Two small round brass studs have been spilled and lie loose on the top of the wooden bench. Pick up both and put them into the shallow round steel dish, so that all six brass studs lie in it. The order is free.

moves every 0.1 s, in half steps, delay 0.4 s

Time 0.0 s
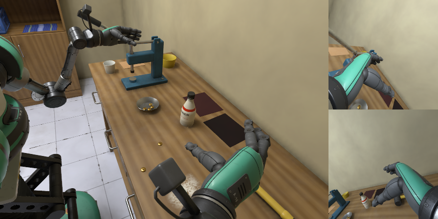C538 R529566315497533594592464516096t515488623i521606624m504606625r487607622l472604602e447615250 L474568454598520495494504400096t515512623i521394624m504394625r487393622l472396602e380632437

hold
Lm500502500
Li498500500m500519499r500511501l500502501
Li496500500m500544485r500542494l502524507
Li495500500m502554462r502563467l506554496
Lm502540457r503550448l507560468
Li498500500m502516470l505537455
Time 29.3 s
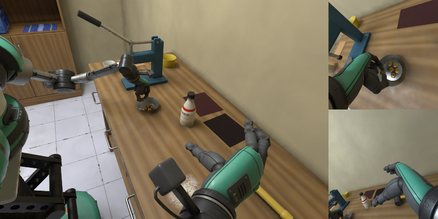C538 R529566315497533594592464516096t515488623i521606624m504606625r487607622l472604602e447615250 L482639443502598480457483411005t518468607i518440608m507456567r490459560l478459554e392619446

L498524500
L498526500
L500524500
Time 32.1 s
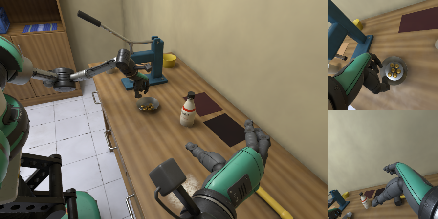C538 R529566315497533595592464516096t515488623i521606624m504606625r487607622l472604602e447615250 L480631443507598480457485411020t517478607i517428607m506456574r490460566l479461559e391618447

L445464522499498478500
L461472517499498484500t501501500
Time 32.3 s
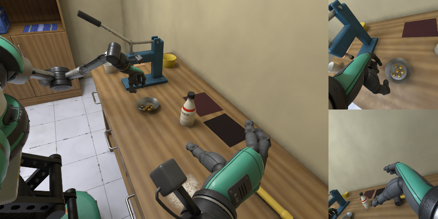C538 R529566315497532595592464516096t515488623i521606624m504606625r487607622l472604602e447615250 L475624446517597480456489411035t515487614i515416617m506456574r490460566l479461559e384618451

L472482513500500490500t499501500
L484490507
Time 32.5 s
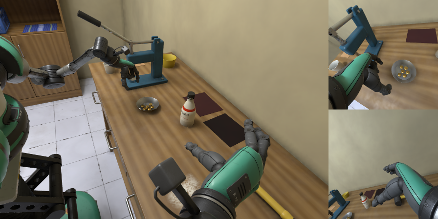C538 R529565316497533595592464516096t515488623i521606624m504606625r487607622l472604602e447615250 L467618449528594480456494410050t515498623i515408624m506456574r490460566l479461559e373619454

L494496502500500498500
hold
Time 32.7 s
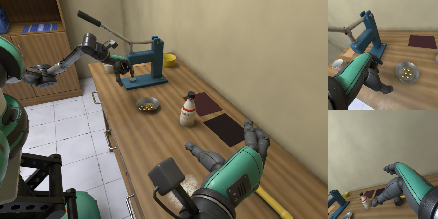C538 R529565315497533595592464516096t515488623i521606624m504606625r487607622l472604602e447615250 L461614452536591481456498410053t516500625i515406626m506456574r490460566l479461559e364619455

L502500500
hold
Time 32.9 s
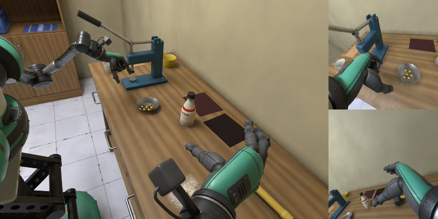C538 R529566315497533595592464516096t515488623i521606624m504606625r487607622l472604602e447615250 L458612453540589481456500410054t516500624i515406626m506456574r490460566l479461559e359619454

hold
hold
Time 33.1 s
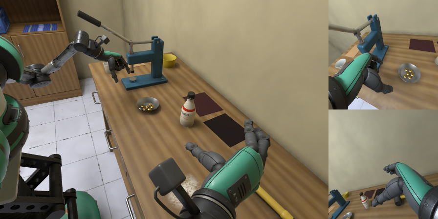C538 R529566316497533595592464516096t515488623i521606624m504606625r487607622l472604602e447615250 L457611453541589481456500410054t515501625i515406626m506456574r490460566l479461559e358619454

hold
hold
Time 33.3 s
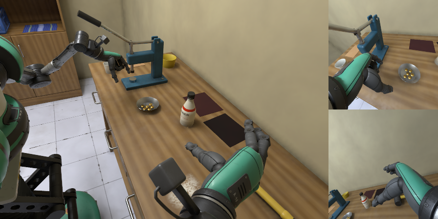C538 R529566316497533595592464516096t515488623i521606624m504606625r487607622l472604602e447615250 L457612453541589481456500410054t515501625i515406626m506456574r490460566l479461559e358619454

hold
hold
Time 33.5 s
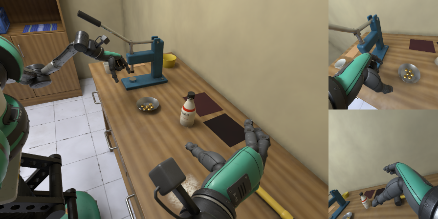C538 R529566316497533594592464516096t515488623i521606624m504606625r487607622l472604602e447615250 L458612453541589481456500410054t515501625i515406626m506456574r490460566l479461559e358619454

hold
hold
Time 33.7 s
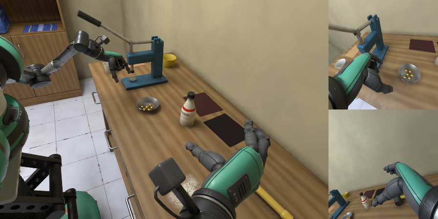C538 R529566316497533594592464516096t515488623i521606624m504606625r487607622l472604602e447615250 L458612453541589481456500410054t515501625i515406626m506456574r490460566l479461559e358619454

hold
hold
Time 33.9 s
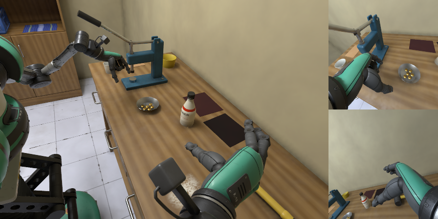C538 R529566316497533594592464516096t515488623i521606624m504606625r487607622l472604602e447615250 L458612453541589481456500410054t515501625i515406626m506456574r490460566l479461559e358619454

hold
hold
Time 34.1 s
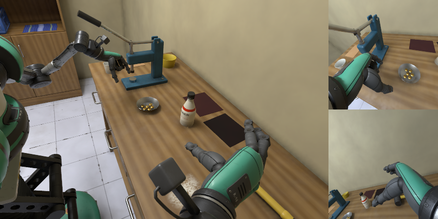C538 R529566316497533594592464516096t515488623i521606624m504606625r487607622l472604602e447615250 L458612453541589481456500410054t515501625i515406626m506456574r490460566l479461559e358619454

done
